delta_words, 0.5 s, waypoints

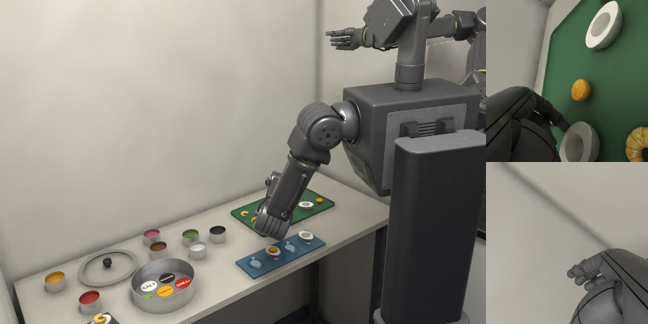R 274 216 1468, -94 2 34, 33 25 91, 81, tips 13 -10 103, 18 89 104, 3 90 105, -11 90 102, -24 88 86. L 67 842 1442, -32 94 8, -25 0 -97, 27, tips 12 -12 104, 12 -68 105, 5 -36 62, -8 -34 55, -18 -32 50. Base. Camera 871, -2 40 91, 100 6 0

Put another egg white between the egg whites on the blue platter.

R right 0 tipaway 0 L down 3 close 17t501494500i501508500m500500498r500500498l501499498 B500500500
